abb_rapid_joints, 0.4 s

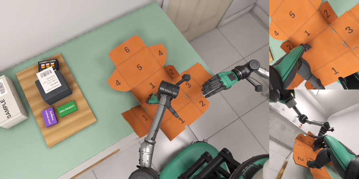R joints 4 63 -5 113 142 -57 -84, 407 -168 67, 14 71 -69, 12 68 72, 65, tips 15 7 125, 21 87 125, 4 87 126, -13 87 122, -28 89 109. L joints 84 23 -71 87 74 -102 59, 483 35 50, -57 2 -82, -82 0 57, 96, tips 15 32 111, 21 -125 111, 4 -126 112, -13 -126 109, -29 -121 88. Torso joints 229. Base. Camera 392 317 962, 26 -24 -94, -63 -78 2
T_ROB_R: MoveAbsJ [4.0,63.4,-5.3,112.7,142.5,-57.0,-84.0], vmax, fine, tool0;
T_ROB_R: g_MoveTo 65.0;
T_ROB_R: Set_thumb [15.1,6.9,124.6];
T_ROB_R: Set_index [21.2,87.1,125.1];
T_ROB_R: Set_middle [4.0,86.9,125.6];
T_ROB_R: Set_ring [-12.6,87.1,121.7];
T_ROB_R: Set_little [-27.6,89.5,109.1];
T_ROB_L: MoveAbsJ [84.1,23.3,-71.1,86.6,73.9,-101.7,58.5], vmax, fine, tool0;
T_ROB_L: g_MoveTo 96.0;
T_ROB_L: Set_thumb [15.1,31.8,110.8];
T_ROB_L: Set_index [20.9,-124.7,111.2];
T_ROB_L: Set_middle [4.3,-126.1,112.1];
T_ROB_L: Set_ring [-12.6,-125.7,109.2];
T_ROB_L: Set_little [-29.4,-121.4,87.9];
Set_torso [229.0];
Set_base [0.0,0.0,0.0];

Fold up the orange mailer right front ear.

T_ROB_R: MoveAbsJ [5.1,58.3,-10.4,107.6,138.7,-59.3,-88.1], vmax, fine, tool0;
T_ROB_R: g_MoveTo 65.3;
T_ROB_R: Set_thumb [14.6,6.7,124.6];
T_ROB_R: Set_index [20.9,86.9,125.9];
T_ROB_R: Set_middle [4.0,87.0,125.6];
T_ROB_R: Set_ring [-12.5,87.3,121.7];
T_ROB_R: Set_little [-27.7,90.0,109.1];
T_ROB_L: MoveAbsJ [83.1,22.3,-71.4,83.2,75.9,-102.2,56.5], vmax, fine, tool0;
T_ROB_L: Set_thumb [14.7,32.3,110.3];
T_ROB_L: Set_index [21.0,-124.3,111.6];
T_ROB_L: Set_middle [4.5,-136.4,109.9];
T_ROB_L: Set_ring [-12.7,-125.0,109.8];
T_ROB_L: Set_little [-29.0,-120.9,88.3];
